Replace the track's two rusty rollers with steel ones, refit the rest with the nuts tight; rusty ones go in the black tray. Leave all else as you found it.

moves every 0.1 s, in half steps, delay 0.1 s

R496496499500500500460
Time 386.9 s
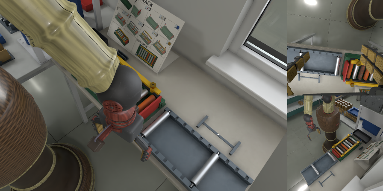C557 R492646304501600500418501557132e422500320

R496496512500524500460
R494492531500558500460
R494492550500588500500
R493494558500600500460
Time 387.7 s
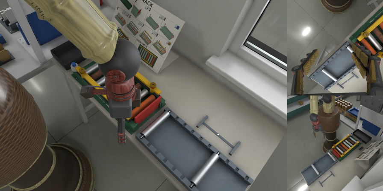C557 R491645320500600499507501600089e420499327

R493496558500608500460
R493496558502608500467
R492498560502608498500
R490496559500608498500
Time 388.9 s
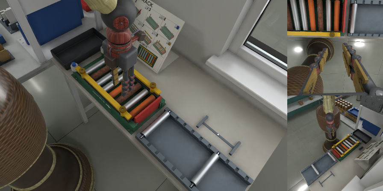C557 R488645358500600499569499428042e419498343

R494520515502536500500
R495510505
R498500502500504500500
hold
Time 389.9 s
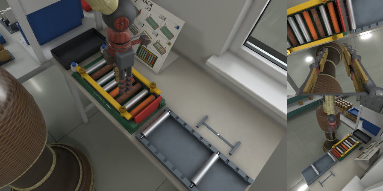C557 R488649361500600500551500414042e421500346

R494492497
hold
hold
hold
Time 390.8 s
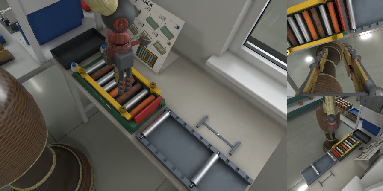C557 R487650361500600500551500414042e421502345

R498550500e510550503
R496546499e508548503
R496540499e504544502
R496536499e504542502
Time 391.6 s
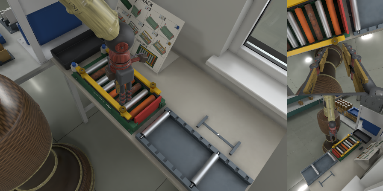C557 R487668361500600500551500414042e422519346

R496536499e504540502
R498534500e504540501
R498532500e502540500
R496534499e502540500
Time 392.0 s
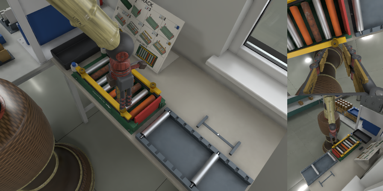C557 R487677361500600500551500414042e422528346

R496534499e502540500
R496530499e502538500
R498520500e496532499
hold
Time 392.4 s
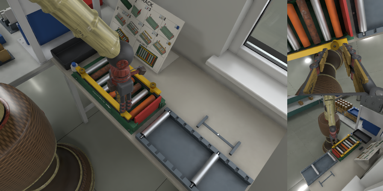C557 R487684361500600500551500414042e421535346

hold
hold
hold
hold
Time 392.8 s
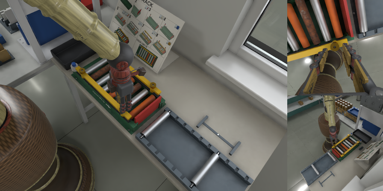C557 R487685361500600500551500414042e421537345

R500516500
R500532502
R498544502
R498538502
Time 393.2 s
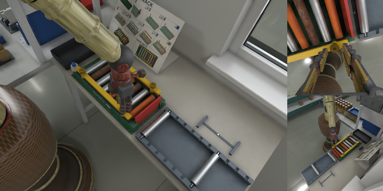C557 R487689361500600500551500414042e423539346

R498522500
hold
hold
R496498499
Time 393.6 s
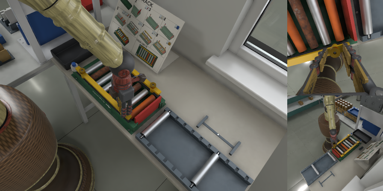C557 R488695361500600500551500414042e426542347

R496498499502500498470
R498498500
R498496500500500500500
hold
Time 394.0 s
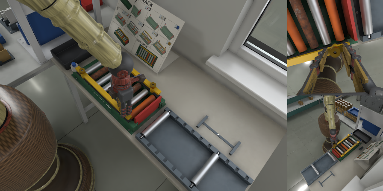C557 R488695361500600501551500414042e426542347

hold
hold
hold
hold
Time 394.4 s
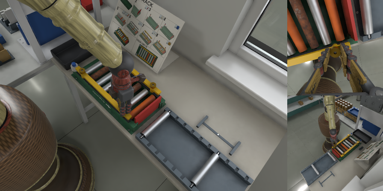C557 R488695362500600500551500414028e426542347

hold
hold
R498496498500492500500
R498496498500454500500
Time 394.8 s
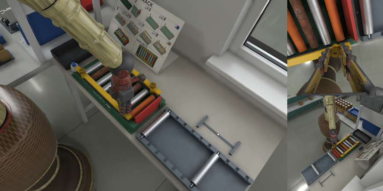C557 R488695362500600500551500414027e426542347

R498496498500412498500
R498496498500390498500
R498496498500384500500
R498496498502384500500
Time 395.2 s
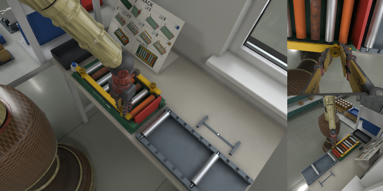C557 R487695362500600500591500458027e426542347

R498494498502384500500
R498494498502384500500
R500494498500384500500
R500494498500384498500
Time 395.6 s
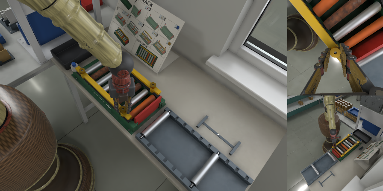C557 R487695362500600500596500529027e426542347

R500494498502386498500
R500494498502386500500
R500494498502384500500
R500494500502384498500
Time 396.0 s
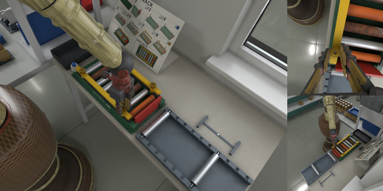C557 R487695361500600500545500589027e426542347

R500494500502384498500
R500492500502384498500
R500492500502386498500
R500492500502386500500
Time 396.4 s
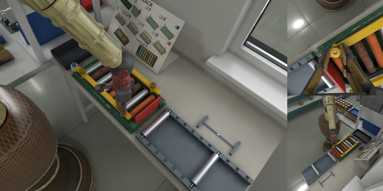C557 R487695361500600500465500593027e426542347

R500492500502386500500
R500492500502386500500
R498492500502386500500
R498492500502386500500
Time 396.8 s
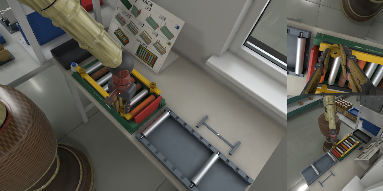C557 R488695361500600500408500538026e426542347

R498492500502386500500
R498490500502386500500
R498490500502384500500
R498490500502384500500
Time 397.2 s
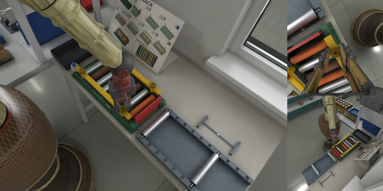C557 R488695361500600500409500459026e426542347

R496490499502386500500
R496490499502386498500
R496490499502394498500
R496490499502432500500
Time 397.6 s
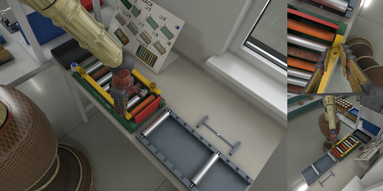C557 R488695362500600500478500402026e426542347

R496490498502472500500
hold
hold
R496490498502502500510
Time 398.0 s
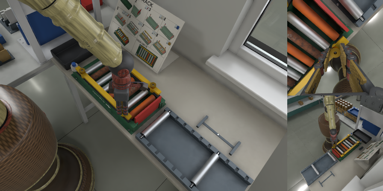C557 R488695362500600499499499400026e426542347

R496490498502504500508
R496490498502514500500
R496490498502530500500
R496492499500566500500
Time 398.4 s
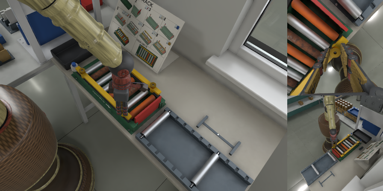C557 R488694361500600500493500400034e425542347

R496498501500600500500
R500500502500618500500
R498500500500622500500
R496498498498622500500
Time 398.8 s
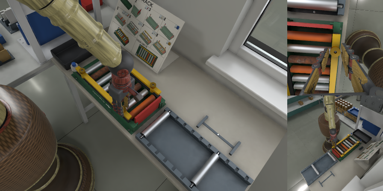C557 R488694362500600501430501429035e425542347

R496496498498622500500
R498496500500622500500
R498498500500622500500
R498498500500622500500
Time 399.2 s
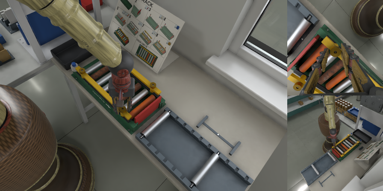C557 R488694361500600500400500508035e425542347

R496498499500622500500
R496496499500622500500
R496496499500622500500
R498496500500622500500
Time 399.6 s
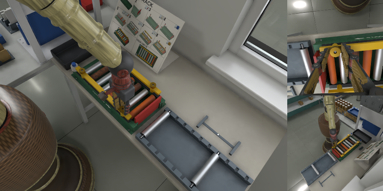C557 R488694361500600500442500582035e425542347

R498498500500622500500
R498498500498622500500
R498498500498622502500
R496496499500622500500
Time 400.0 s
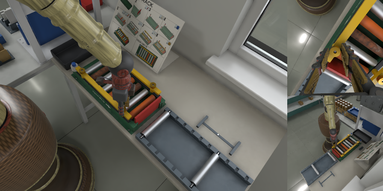C557 R488694361500600500526500597035e426542347

R496496499500622500500
R496496499500622500500
R498498500500622500500
R498498500500622500500
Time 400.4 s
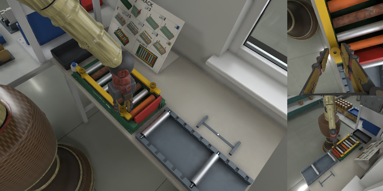C557 R488694362500600500591500542035e426542347

R498498500498622500500
R498496500498622500500
R496498499498622500500
R496498499500622500500
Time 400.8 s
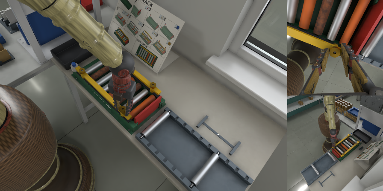C557 R488694362500600500590500457035e426542347

R496498499500614500500
R498496500500574498500
hold
R498496500500504500500
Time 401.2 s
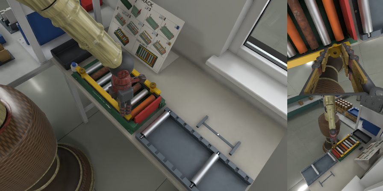C557 R488694362500600501545500411035e426542347

hold
hold
R496496498500498500487
R496496498500496500500
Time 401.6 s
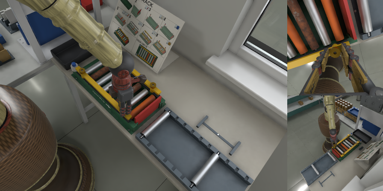C557 R488694362500600501545501411035e426542347

R496496499500488500500
R498498500500474498500
R498496500500436498500
R498496500500400500500
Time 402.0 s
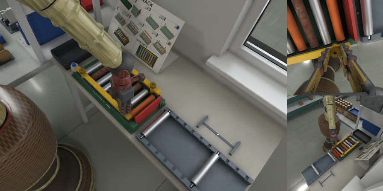C557 R488694362500600501558500418028e426542347

R498496500500382500493
R498496498500378500500
R498496498502378500500
R498494498502378500500
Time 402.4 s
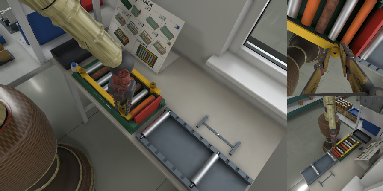C557 R488694362500600500599500488027e426542347

R498494498502378500500
R498494498500378500500
R498494498500378500500
R498494498502378498500
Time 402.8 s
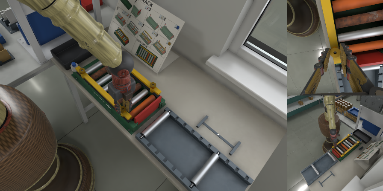C557 R487694362500600500573500568027e426542347

R500494498502378500500
R500494498502378500500
R500494498502378498500
R500492500502378498500
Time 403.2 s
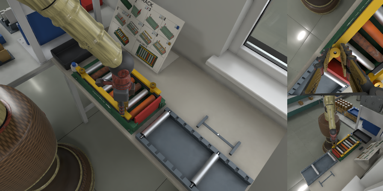C557 R487694361500600500483500599027e426542347

R500492500502378498500
R500492500502378498500
R500492500502378500500
R500492500502378500500
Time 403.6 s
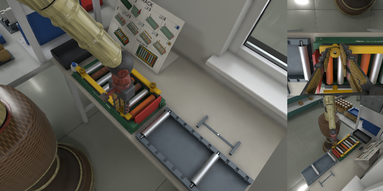C557 R487694361500600500414500550027e426542347

R500492500502378500500
R500492500502378500500
R498492500502378500500
R498490500502376500500
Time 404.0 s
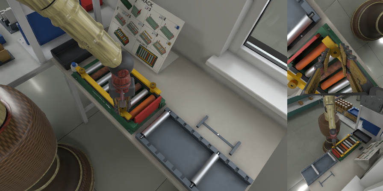C557 R488694361500600500403500476027e426542347

R498490500502376500500
R498490500502378500500
R498490500502378498500
R498490500502386498500
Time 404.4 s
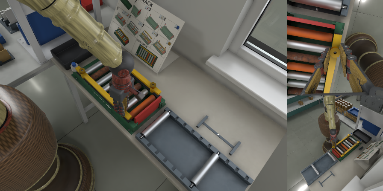C557 R488694361500600500456500410027e426542347

R498490500502426500500
hold
hold
hold
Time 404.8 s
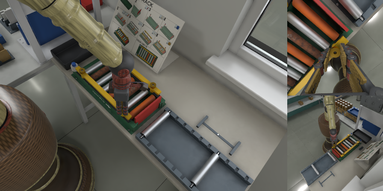C557 R488694361500600500499500400027e425542347

R498490500502500498510
R498490500502504498508
R498490500502512500500
R498490500500528500500
R498490500500564500500
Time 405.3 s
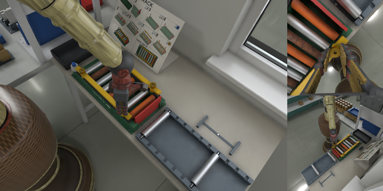C557 R488694361500600500493500400027e425542347

R498490500500600500500
R496494499500618500500
R494500499500622500500
R496500499500622500500
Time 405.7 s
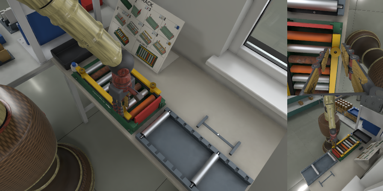C557 R488693361500600500430500429035e425542347

R496498499500622500500
R496498498500622500500
R496498498498622500500
R498498500498622500500
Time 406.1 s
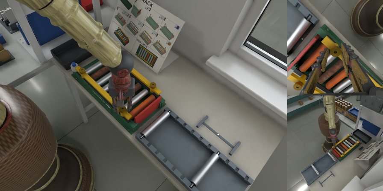C557 R488693361500600501400500508035e425542346

R498498500500622500500
R498498500500622500500
R496496499500622500500
R496496499500622500500
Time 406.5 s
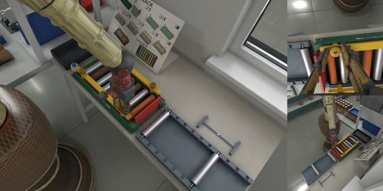C557 R488694361500600500442500582035e425542346

R496496499500622500500
R498498500500622500500
R498498500500622500500
R498498500500622500500
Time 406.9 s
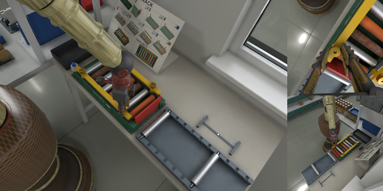C557 R488694362500600501536499593035e425542347

R496496499500622500500
R496496499498622500500
R498496500498622500500
R498498500500620500500
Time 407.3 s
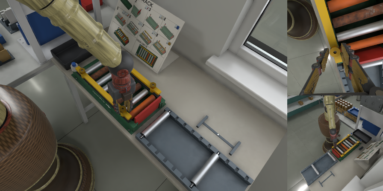C557 R488694361500600500591500542035e425542347

R498498500500622500500
R496498499500622500500
R498496500500622500500
R496496499500622500500
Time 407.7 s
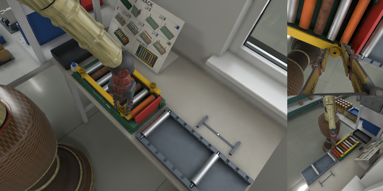C557 R488694362500600500585500448035e426542347

R498496500498614500500
R496498499498572500500
R498498500500528500500
hold
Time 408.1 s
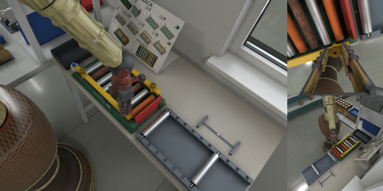C557 R488694362500600500546500411035e426542347

hold
R496496499500498500487
R496496499500496500500
R498496500500488498500
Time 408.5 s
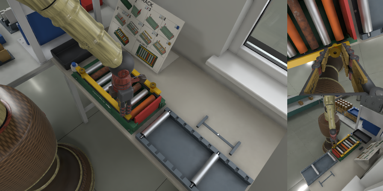C557 R488694362500600500546501411035e426542347

R498496500500474498500
R496496499500436500500
R496496499500400500500
R498496500500382500500
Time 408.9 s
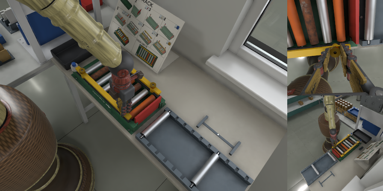C557 R488694362500600500572500431028e426542347

R498496500502380500500
R498496498502378500493
R498496498502378500504
R498494498500378500500
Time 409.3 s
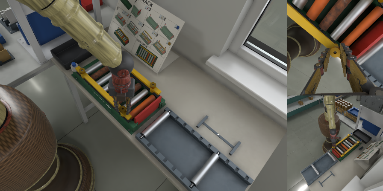C557 R488694362500600500598500521027e426542347

R498494500502378500500
R498494500502378500500
R498494500502378498500
R498494498502378498500
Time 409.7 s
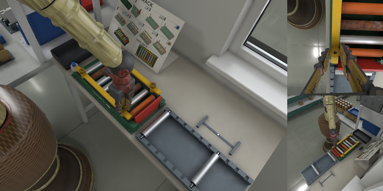C557 R487694362500600500556500583027e426542347

R498494500502378500500
R498494500502378500500
R498494500502378500500
R498492500502378500500
